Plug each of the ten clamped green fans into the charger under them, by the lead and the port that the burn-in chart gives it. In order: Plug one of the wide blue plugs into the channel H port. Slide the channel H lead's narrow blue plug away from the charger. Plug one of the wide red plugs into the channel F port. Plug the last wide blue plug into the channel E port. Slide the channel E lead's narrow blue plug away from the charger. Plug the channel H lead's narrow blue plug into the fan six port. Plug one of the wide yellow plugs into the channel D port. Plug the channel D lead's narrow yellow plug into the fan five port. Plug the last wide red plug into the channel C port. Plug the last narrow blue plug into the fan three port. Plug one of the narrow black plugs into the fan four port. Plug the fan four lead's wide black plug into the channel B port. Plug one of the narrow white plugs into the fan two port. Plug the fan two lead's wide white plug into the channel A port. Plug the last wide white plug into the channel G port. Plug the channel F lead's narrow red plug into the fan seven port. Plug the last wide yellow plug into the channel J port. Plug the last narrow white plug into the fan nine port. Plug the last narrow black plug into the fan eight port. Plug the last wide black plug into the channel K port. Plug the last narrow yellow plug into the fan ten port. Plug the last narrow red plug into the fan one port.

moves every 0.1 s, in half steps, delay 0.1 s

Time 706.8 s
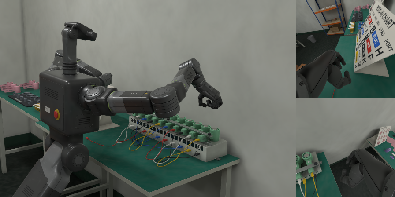C514 R566611664496596529597510479011t517529607i518566607m506544574r490540566l478539559e511584586 L421649794515593533594497467011t517471607i518435607m506457574r490460566l479461560e373578802

R500492498500498500500 L479564439502438502500
L479564439502438502500
L479566439504438503500
L479568439504438503500
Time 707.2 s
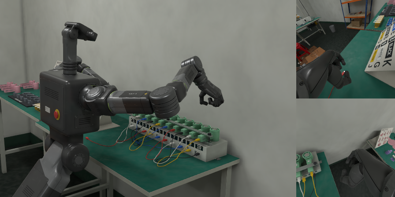C514 R566609663495596529598510481011t517529607i518566607m506544574r490540566l478539559e510584585 L417661782498592538600498508011t517471607i518435607m506457574r490460566l479461560e387585802

L481568443502442502500e529544498
L481568451502450502500
L485560464500462502500
L492548480500480500500
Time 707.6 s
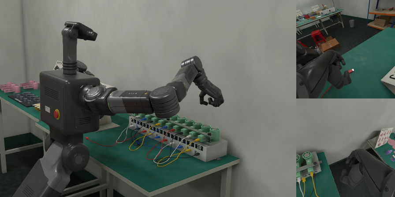C514 R566609663495596529598510481011t517529607i518566607m506544574r490540566l478539559e510584585 L413675771482591537590500543011t517471607i518435607m506457574r490460566l479461560e393594802

L497530493
L498514500
L498504502498500500500
hold
